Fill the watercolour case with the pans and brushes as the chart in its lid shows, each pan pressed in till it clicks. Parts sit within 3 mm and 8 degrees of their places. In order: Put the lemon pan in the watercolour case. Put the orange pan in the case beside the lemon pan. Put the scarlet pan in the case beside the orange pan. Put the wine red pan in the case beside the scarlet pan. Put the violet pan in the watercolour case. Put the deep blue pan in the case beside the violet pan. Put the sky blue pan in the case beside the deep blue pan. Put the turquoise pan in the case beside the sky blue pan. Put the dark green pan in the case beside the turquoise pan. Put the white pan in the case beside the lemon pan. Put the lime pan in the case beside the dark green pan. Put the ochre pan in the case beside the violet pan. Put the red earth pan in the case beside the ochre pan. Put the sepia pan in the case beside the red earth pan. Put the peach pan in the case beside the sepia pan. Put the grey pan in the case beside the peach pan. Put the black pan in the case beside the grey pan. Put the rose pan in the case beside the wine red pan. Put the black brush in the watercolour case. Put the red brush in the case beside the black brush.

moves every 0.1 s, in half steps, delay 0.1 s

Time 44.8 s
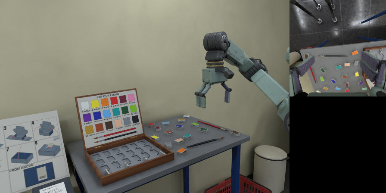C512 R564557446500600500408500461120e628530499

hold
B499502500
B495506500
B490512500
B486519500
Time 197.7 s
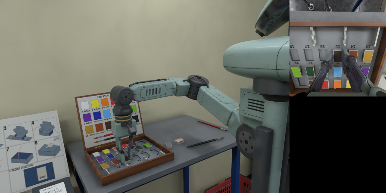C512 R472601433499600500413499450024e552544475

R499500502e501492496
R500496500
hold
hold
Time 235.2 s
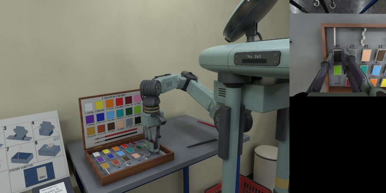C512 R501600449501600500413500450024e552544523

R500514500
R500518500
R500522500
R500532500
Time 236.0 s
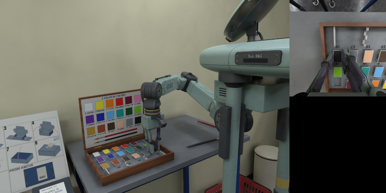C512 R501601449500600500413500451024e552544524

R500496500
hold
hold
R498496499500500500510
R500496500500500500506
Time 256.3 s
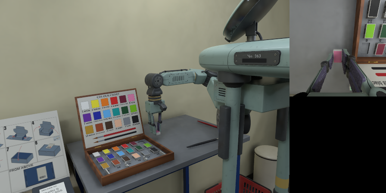C512 R505593487500600500413500451024e584540527

R427486443e397490491
R424498441
R442518453e421512491
R465534473e446540504
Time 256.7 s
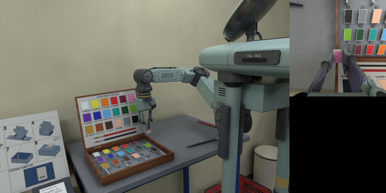C512 R490590475501600500413501451024e563540525

R486534488e474540509
R497524495e492520506
R501516498
R500510500
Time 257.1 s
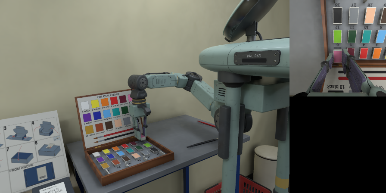C512 R488596473500600500413500451024e560545526

R499506502
hold
hold
hold
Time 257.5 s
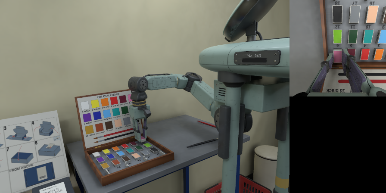C512 R487597473500600500413500451024e560545526

R501506498
R501516498500498500500
R501518498
R500516500
R500514500
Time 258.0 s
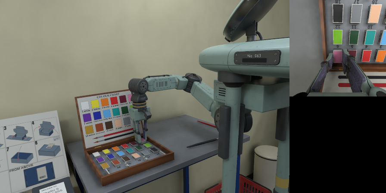C512 R488601473500600500413500450024e560547527

R500518500
R500528500
R500530500
R500532500
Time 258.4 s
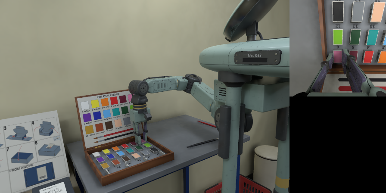C512 R488602473500600500413500450024e560548527

R500530500
R500514500
R500498500
R501494498
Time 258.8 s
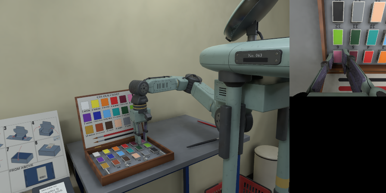C512 R488602473499600500413500450024e560548527

hold
hold
R498494499500500500510
R498494499500500500506
hold
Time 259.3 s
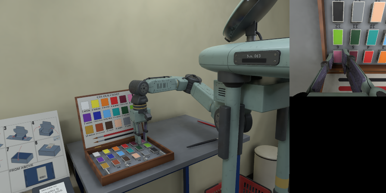C512 R488601473499600500413499450026e560548527

R500500500500500497500
R502494501
R502480501e504484495
R500462500
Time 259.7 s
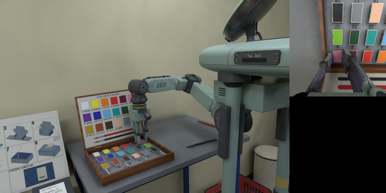C512 R488600473500600500413500450030e560546527

R500444500
R500428500
R500418500
R498414499
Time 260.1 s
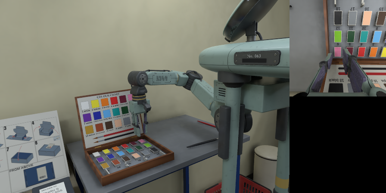C512 R488587473500600500413500450030e560540524

R500416497e500458482
R498436493
R493464484
R492484482
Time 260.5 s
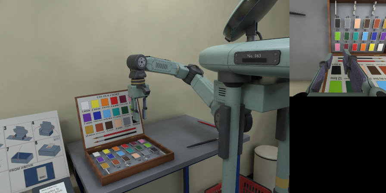C512 R487571472500600500413500450030e559533521

hold
hold
hold
hold
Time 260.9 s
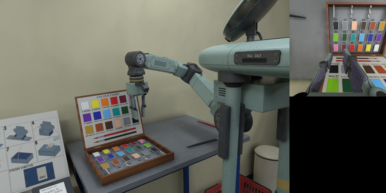C512 R486570470500600500413500450030e558533520

B499500500
B492504500
B480510500
B466517500
B455522499
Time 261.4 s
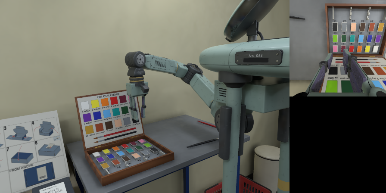C512 R486570464500600500413500450030e557533512

B449526499
B448526499
B453524500
B461519500
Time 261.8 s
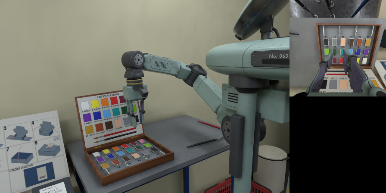C512 R485570440500600500413500450030e556533488

B473513500
B487506500
hold
hold
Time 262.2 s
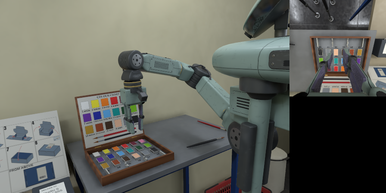C512 R484570429500600501413500450030e555533479

hold
hold
hold
hold
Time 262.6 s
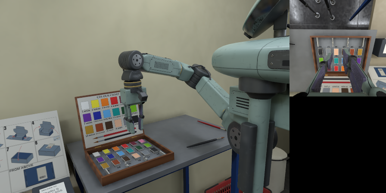C512 R484570430500600500413500450030e555533480

R516496509500510500500
R535494517500520500500
R549502526500528500500
R556512530500534500500
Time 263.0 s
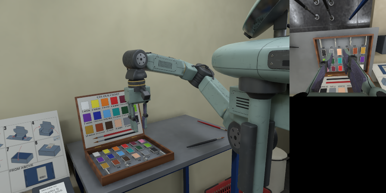C512 R491570433500600500408500462030e563532482

R561518531500538500500
R561518531500538500500
R559518532500538500500
R561518534498538499500e582502499
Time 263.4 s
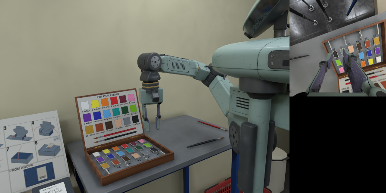C512 R503574440499600500401499489030e579534484

R562518532500536497500
R561516531501536498500
R558516531500536500500
R561518534500538500500
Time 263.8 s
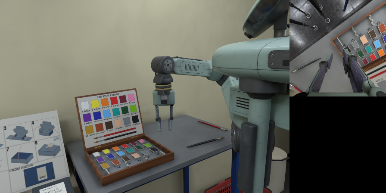C512 R516577446500600500401499516030e597535483

R562518532498538499500
R561518531500536497500
R561518531501536498500
R561518531500536500500
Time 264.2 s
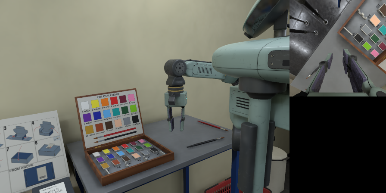C512 R529581453500600500409500543030e614539478

R561518531500536500500
R559518532501536498500
R559518532501538498500
R562518532498538499500
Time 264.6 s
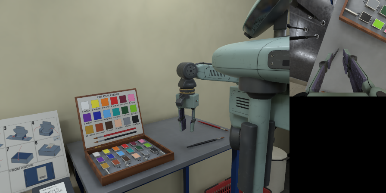C512 R544586461500600500427500568030e630543471

R561518531498536499500
R558518531500536500500e561510447
R559520532501538498500e561484429
R559524529501536498500e555482426
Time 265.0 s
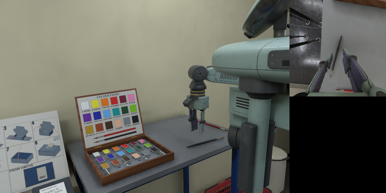C512 R555589467500600500445500584030e644545459

R550534524500530500500e544502445
R538544520500522500500
R519536511500512500500
R506522502
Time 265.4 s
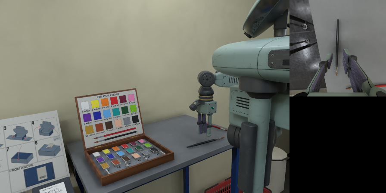C512 R563597471499600499460500592030e651547451

R500512500
hold
R499502502
R500502500
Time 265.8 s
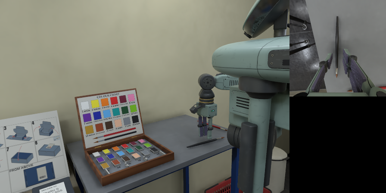C512 R563599471500600500460500592030e651548451

R500502500
hold
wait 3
R500512497501500498494
R501526496501502498500
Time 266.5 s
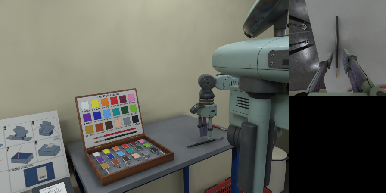C512 R563599471500600500460500592030e651548451

R501530496500502500500
R503528497
R501516498
hold
